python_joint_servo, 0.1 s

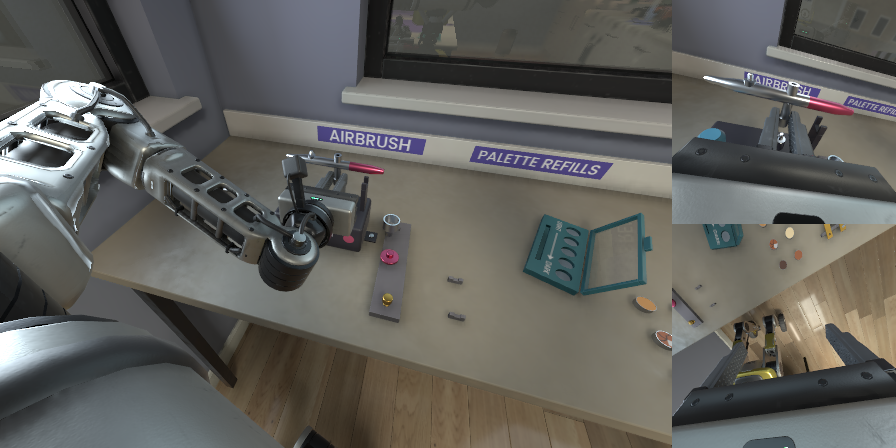R joints -8 131 34 108 -44 95 -144, 334 -281 315, 0 0 -100, 0 -100 0, 110. L joints 86 57 -122 138 -18 -99 -67, 454 250 124, 96 26 -12, 26 -97 0, 14. Torso joints 392. Base. Head 31 45. Camera 110 42 408, 61 37 -70, 52 -86 0
right.servo_j([-0.139, 2.291, 0.594, 1.891, -0.771, 1.652, -2.510])
right.gripper.move(0.110)
left.servo_j([1.496, 0.987, -2.128, 2.412, -0.318, -1.733, -1.176])
left.gripper.move(0.014)
torso.move(0.392)
base.move(0.000, 0.000, 0.000)
head.move(0.544, 0.777)

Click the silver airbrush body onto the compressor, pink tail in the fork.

left.servo_j([1.470, 0.973, -2.132, 2.394, -0.343, -1.740, -1.150])
left.gripper.move(0.000)
